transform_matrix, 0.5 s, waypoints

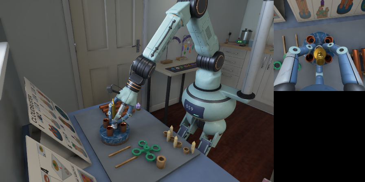R 615 -7 97, 51 -10 -85, -58 -77 -25, 23, tips 0 -20 146, 17 9 147, -17 10 146. Base. Camera 896 515 509, -54 -72 -43, -80 60 1
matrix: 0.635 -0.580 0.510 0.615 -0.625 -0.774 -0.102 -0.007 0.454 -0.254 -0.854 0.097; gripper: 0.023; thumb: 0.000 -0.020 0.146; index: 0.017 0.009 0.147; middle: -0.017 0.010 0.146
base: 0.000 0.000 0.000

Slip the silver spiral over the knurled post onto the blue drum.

matrix: 0.634 -0.580 0.511 0.615 -0.625 -0.774 -0.102 -0.007 0.455 -0.255 -0.853 0.094; gripper: 0.020; index: 0.017 0.008 0.147
